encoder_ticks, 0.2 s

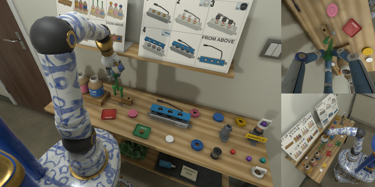R joints -15 2 -2 113 -6 53 -103, 461 75 236, 21 -4 -98, -49 86 -14, 19, tips 0 -17 146, 15 8 146, -15 9 146. Torso joints 513. Base. Camera -171 -317 747, 70 27 -66, 36 -93 0
1872,2075,2026,3335,1978,2652,872,19,0,-17,146,15,8,146,-15,9,146,513,0,0,2048

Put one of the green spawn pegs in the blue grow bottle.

1827,2083,2067,3265,1965,2727,957,4,0,-5,140,-1,0,137,0,0,137,513,0,0,2048
